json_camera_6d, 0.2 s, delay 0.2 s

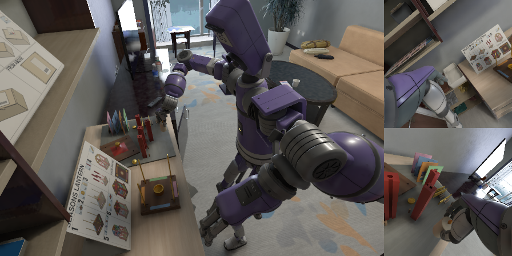R -180 -30 1266, 4 77 63, -57 -50 65, 30, tips 16 26 124, 24 71 125, 6 71 125, -10 43 56. L 84 197 433, 4 77 63, 97 -17 15, 96, tips 15 12 123, 21 -106 124, 4 -106 125, -13 -107 122. Base. Camera 893, -4 -77 -63
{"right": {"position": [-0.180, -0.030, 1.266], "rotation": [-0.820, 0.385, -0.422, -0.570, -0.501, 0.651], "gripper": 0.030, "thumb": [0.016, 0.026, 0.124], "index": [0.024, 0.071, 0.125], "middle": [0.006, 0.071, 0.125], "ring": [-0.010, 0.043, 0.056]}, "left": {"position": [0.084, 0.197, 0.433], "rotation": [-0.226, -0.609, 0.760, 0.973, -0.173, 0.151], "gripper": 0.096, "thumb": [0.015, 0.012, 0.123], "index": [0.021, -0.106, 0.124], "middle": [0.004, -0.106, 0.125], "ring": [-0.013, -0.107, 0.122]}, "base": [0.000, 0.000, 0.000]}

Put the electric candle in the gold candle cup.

{"right": {"position": [-0.182, -0.062, 1.184], "rotation": [-0.757, 0.439, -0.485, -0.652, -0.457, 0.605], "gripper": 0.016, "thumb": [0.017, 0.045, 0.118], "index": [0.023, 0.061, 0.122], "middle": [0.006, 0.061, 0.122], "ring": [-0.011, 0.042, 0.057]}, "left": {"position": [0.085, 0.197, 0.433], "rotation": [-0.226, -0.609, 0.760, 0.973, -0.173, 0.151], "gripper": 0.096, "thumb": [0.015, 0.012, 0.123], "index": [0.021, -0.106, 0.124], "middle": [0.004, -0.106, 0.125], "ring": [-0.013, -0.107, 0.122]}, "base": [0.000, 0.000, 0.000]}
